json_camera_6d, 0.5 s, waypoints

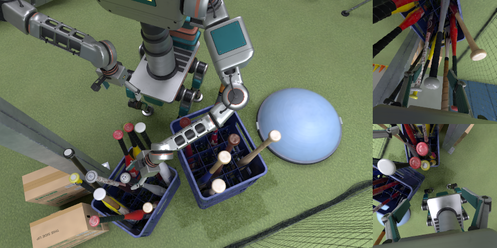R -274 -135 1090, 4 39 92, -92 -33 18, 144. L -242 239 1124, -57 52 64, 34 86 -39, 78. Camera 1837, -4 -39 -92
{"right": {"position": [-0.274, -0.135, 1.090], "rotation": [-0.378, 0.859, -0.346, -0.925, -0.335, 0.179], "gripper": 0.144}, "left": {"position": [-0.242, 0.239, 1.124], "rotation": [0.748, 0.008, 0.664, 0.337, 0.857, -0.391], "gripper": 0.078}}

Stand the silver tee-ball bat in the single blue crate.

{"right": {"position": [-0.274, -0.135, 1.090], "rotation": [-0.378, 0.859, -0.346, -0.925, -0.335, 0.179], "gripper": 0.144}, "left": {"position": [-0.195, 0.195, 1.058], "rotation": [0.766, 0.024, 0.642, 0.304, 0.867, -0.394], "gripper": 0.078}}
